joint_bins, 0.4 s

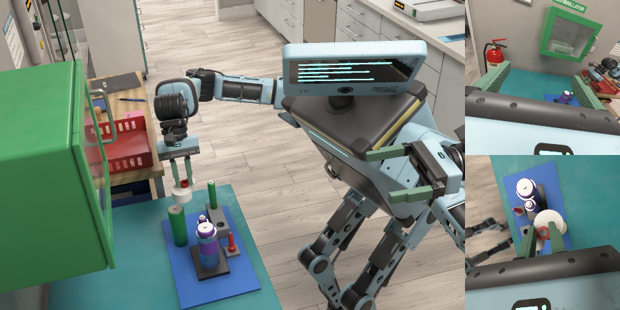R joints 133 35 -82 88 -74 83 -18, 579 -120 239, 11 38 -92, 95 -30 0, 23. L joints 64 68 42 129 -85 78 21, 384 386 483, 90 -42 -7, -42 -91 4, 110. Torso joints 333. Base. Camera 961 872 1039, -39 -72 -57, -85 52 -7

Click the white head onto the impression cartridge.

127 104 128 100 144 140 70 34 129 129 128 127 129 127 128 255 127 128 128 128
